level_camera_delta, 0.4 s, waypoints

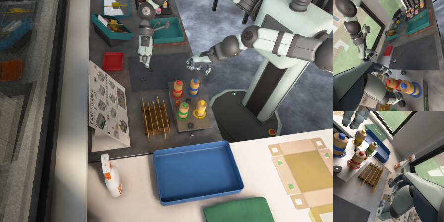R -49 729 752, 0 100 1, -7 1 -100, 24, tips 13 14 91, 13 64 92, 5 36 62, -8 34 56. L 160 703 689, 0 100 0, 87 0 -48, 49, tips 13 -8 104, 20 -70 106, 5 -71 105, -8 -34 56. Base. Camera 929, 3 82 57, 100 -4 0

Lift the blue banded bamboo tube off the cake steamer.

R500500500500500500501t500500500i500500500m500500500r500500500 L498580500499500501501t500500500i500500500m500500500r500500499
